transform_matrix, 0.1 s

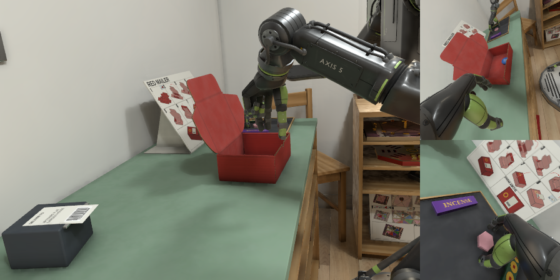R 527 -447 800, 0 0 -100, 92 40 0, 65, tips 15 7 124, 24 87 125, 7 87 125, -10 40 66, -21 39 59. L 378 296 953, -1 0 -100, -50 87 0, 77, tips 14 -1 124, 24 -93 126, 7 -93 125, -10 -41 66, -21 -39 60. Base. Camera 293 1042 1132, 28 -93 -25, -96 -27 -10
right matrix: -0.403 0.915 0.002 0.527 0.915 0.403 -0.004 -0.447 -0.005 0.000 -1.000 0.800; gripper: 0.065; thumb: 0.015 0.007 0.124; index: 0.024 0.087 0.125; middle: 0.007 0.087 0.125; ring: -0.010 0.040 0.066; little: -0.021 0.039 0.059
left matrix: -0.865 -0.501 -0.014 0.378 -0.501 0.865 -0.004 0.296 0.014 0.003 -1.000 0.953; gripper: 0.077; thumb: 0.014 -0.001 0.124; index: 0.024 -0.093 0.126; middle: 0.007 -0.093 0.125; ring: -0.010 -0.041 0.066; little: -0.021 -0.039 0.060
base: 0.000 0.000 0.000

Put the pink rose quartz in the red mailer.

right matrix: -0.403 0.915 -0.004 0.526 0.915 0.403 -0.007 -0.447 -0.005 -0.006 -1.000 0.798; gripper: 0.059; thumb: 0.015 0.012 0.124; index: 0.024 0.082 0.125; middle: 0.007 0.082 0.126; ring: -0.010 0.040 0.065
left matrix: -0.865 -0.501 -0.014 0.378 -0.501 0.865 -0.004 0.296 0.014 0.004 -1.000 0.953; thumb: 0.015 0.000 0.124; ring: -0.010 -0.041 0.065
